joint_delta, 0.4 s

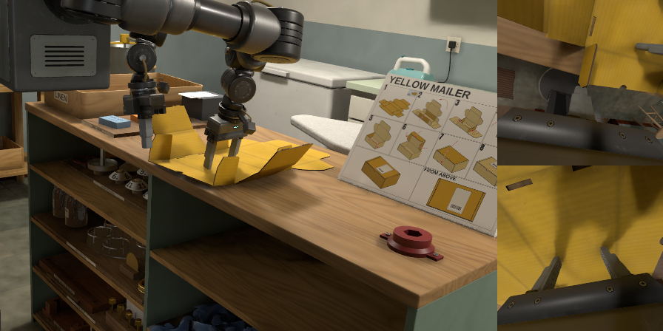R joints 80 6 -103 80 -64 -2 62, 510 0 16, -4 20 -98, -98 -20 0, 74. L joints 91 15 -116 131 -60 -21 31, 347 86 56, 3 -17 -98, 19 -97 18, 0. Torso joints 804. Base. Camera -338 -1216 454, 59 76 -29, 80 -59 8

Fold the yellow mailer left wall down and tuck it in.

R490497494486510499488501 L549548531443500600417500 T499
